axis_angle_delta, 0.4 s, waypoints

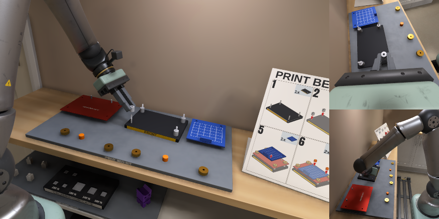R 437 -113 937, -13 -70 -71, -98 19 0, 14. Camera -142 -354 1261, 87 18 -46, 25 -96 9

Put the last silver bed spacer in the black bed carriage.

position: 0.0 0.0 -0.4; rotation: -0.08 -0.06 1.00 0.1; gripper: 0.0
